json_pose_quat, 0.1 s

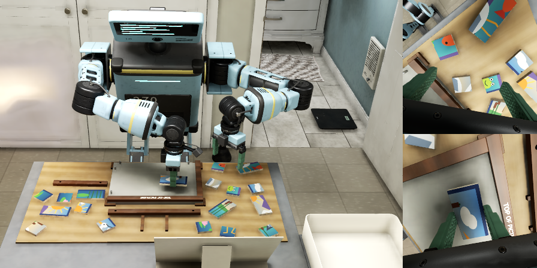R 476 62 64, -1 0 -100, 100 -8 -1, 47. L 405 257 102, 0 0 -100, 74 68 0, 110. Base. Camera 1920 44 1173, -84 6 -54, 5 100 4
{"right": {"position": [0.476, 0.062, 0.064], "rotation": [0.002, -0.736, -0.677, 0.004], "gripper": 0.047}, "left": {"position": [0.405, 0.257, 0.102], "rotation": [0.001, -0.401, -0.916, 0.001], "gripper": 0.110}, "base": [0.000, 0.000, 0.000]}

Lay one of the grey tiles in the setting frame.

{"right": {"position": [0.488, 0.086, 0.060], "rotation": [-0.002, -0.712, -0.702, 0.000], "gripper": 0.043}, "left": {"rotation": [0.000, -0.401, -0.916, 0.001]}}
